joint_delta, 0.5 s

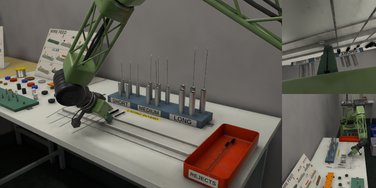R joints -3 54 90 -52 61 -41, 921 -120 790, -12 -69 -71, 99 -17 0, 0. Torso joints 562. Base. Camera 401 610 1206, 45 -83 -33, -88 -47 -1

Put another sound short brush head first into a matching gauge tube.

R503489498506505527499 B500500500
